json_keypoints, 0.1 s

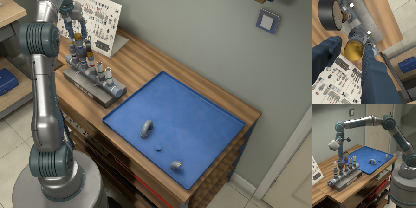R 489 419 302, 0 0 -100, -62 78 0, 41. Base. Camera -138 -607 1209, 48 40 -78, 65 -76 1
{"arm": {"points": [488.9, 418.7, 422.0, 508.1, 394.7, 302.0, 469.8, 442.7, 302.0]}, "base": [0.0, 0.0, 0.000]}

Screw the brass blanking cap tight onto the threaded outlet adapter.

{"arm": {"points": [483.0, 411.3, 422.5, 511.5, 399.7, 302.5, 454.5, 422.6, 302.5]}}
